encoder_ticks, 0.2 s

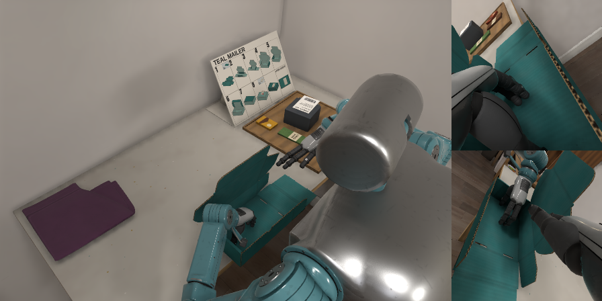R joints -12 58 17 124 95 -72 -47, 338 -304 965, 6 12 -99, 40 90 14, 30, tips 57 104 74, 27 143 97, 5 153 102. L joints 36 19 -58 101 51 -66 -25, 369 -24 836, 1 -2 -100, -13 99 -2, 84, tips 15 4 124, 21 -96 125, 4 -95 125. Torso joints 344. Base. Camera -54 513 1818, 50 -54 -67, -73 -68 0
1909,2710,2245,3454,3125,1233,1514,30,57,104,74,27,143,97,5,153,102,2461,2267,1386,3201,2632,1300,1767,84,15,4,124,21,-96,125,4,-95,125,344,0,0,2048

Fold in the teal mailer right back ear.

2026,2723,2122,3417,3100,1259,1548,30,55,104,74,26,143,98,4,153,102,2453,2266,1381,3178,2634,1315,1752,82,15,-3,125,21,-96,125,3,-103,126,344,0,0,2048
